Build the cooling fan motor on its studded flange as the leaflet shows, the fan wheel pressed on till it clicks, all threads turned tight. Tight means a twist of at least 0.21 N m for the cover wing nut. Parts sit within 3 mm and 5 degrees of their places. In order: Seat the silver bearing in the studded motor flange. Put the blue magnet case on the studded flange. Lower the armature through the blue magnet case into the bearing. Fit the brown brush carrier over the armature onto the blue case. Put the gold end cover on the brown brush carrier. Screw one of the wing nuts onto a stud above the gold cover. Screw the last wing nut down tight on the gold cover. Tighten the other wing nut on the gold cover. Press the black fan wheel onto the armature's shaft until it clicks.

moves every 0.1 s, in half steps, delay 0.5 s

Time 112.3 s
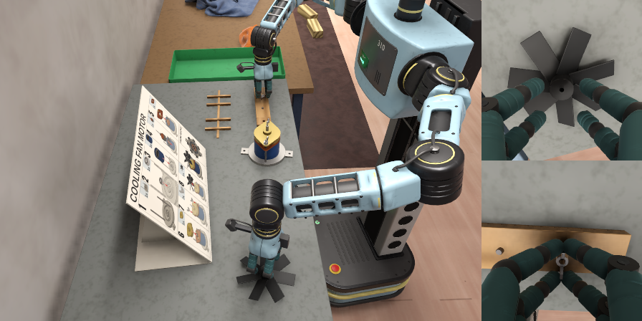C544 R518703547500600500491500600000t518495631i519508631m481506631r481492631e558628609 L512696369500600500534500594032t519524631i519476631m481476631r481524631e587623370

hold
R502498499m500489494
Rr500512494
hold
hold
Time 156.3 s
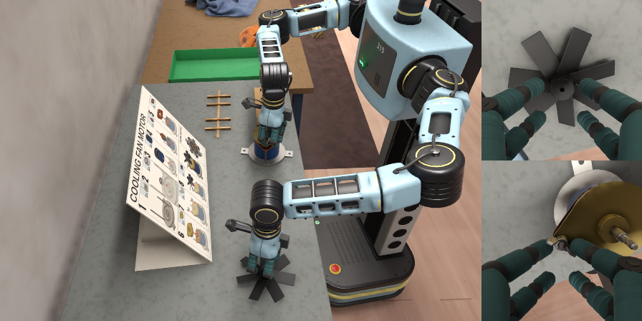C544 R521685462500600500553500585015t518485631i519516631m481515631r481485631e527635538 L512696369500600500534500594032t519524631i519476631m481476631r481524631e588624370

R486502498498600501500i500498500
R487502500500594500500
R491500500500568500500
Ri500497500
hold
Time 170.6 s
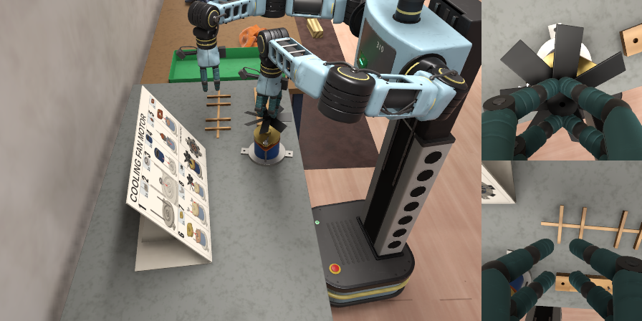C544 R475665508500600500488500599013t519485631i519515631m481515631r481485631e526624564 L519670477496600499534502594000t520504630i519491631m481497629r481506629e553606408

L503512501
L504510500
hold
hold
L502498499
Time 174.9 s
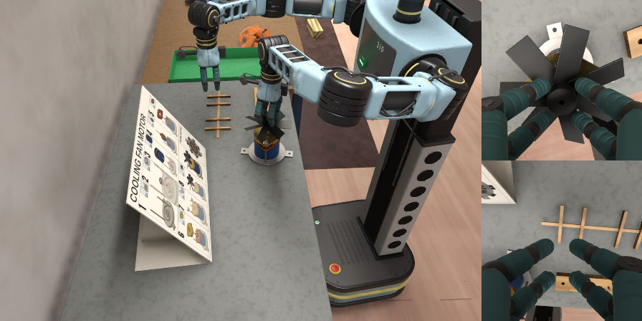C544 R475665508500600500488500599013t519485631i519515631m481515631r481485631e526624564 L519674477495600499534502594029t519523631i519478631m481478631r481522631e552609408

L548454434
L568472405501500497500
L579486387500500496500
L584496380500500496500
L586498379499500494500
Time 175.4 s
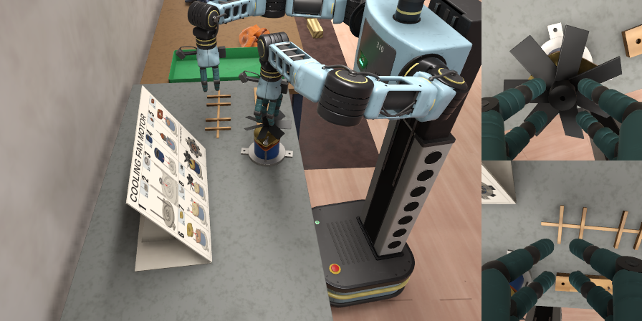C544 R475665508500600500488500599013t519485631i519515631m481515631r481485631e526624564 L519670476495600499534502594029t519522631i519477631m481478631r481523631e554606406

L584500384e609522403
L580500390499500494500
L567500410
L551500431
L531500458
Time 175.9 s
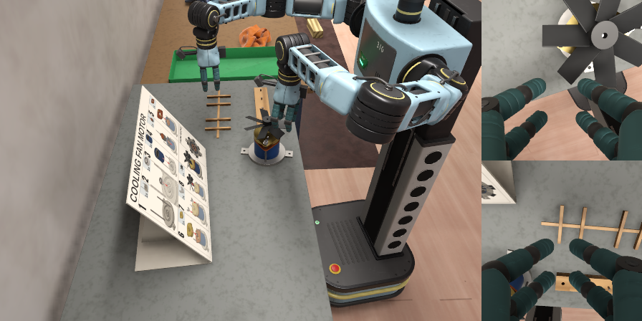C544 R475665508500600500488500599013t519485631i519515631m481515631r481485631e526624564 L533665455497600500534501594029t519522631i519477631m481478631r481523631e570606384

L515500481
L506500495499500498500
hold
hold
hold
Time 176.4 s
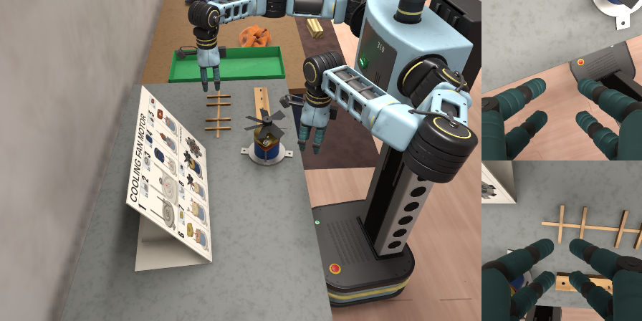C544 R475665508500600500488500599013t519485631i519515631m481515631r481485631e526624564 L547665436499600501534500594029t519522631i519477631m481478631r481523631e590612371

hold
hold
hold
hold
hold
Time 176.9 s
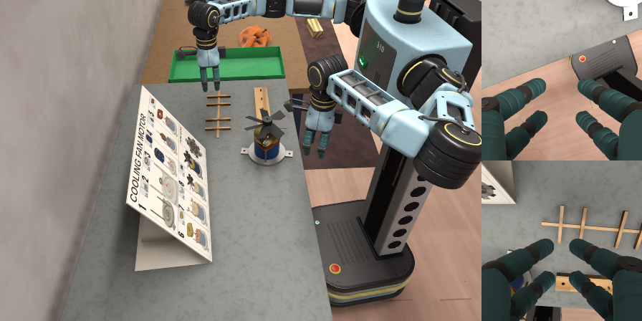C544 R475665508500600500488500599013t519485631i519515631m481515631r481485631e526624564 L548665434500600500534500594029t519522631i519477631m481478631r481523631e591612371

hold
hold
hold
hold
hold
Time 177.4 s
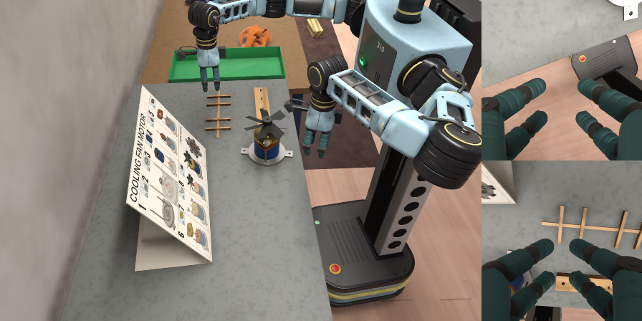C544 R475665508500600500488500599013t519485631i519515631m481515631r481485631e526624564 L548665434500600500534500594029t519522631i519477631m481478631r481523631e591612371

done
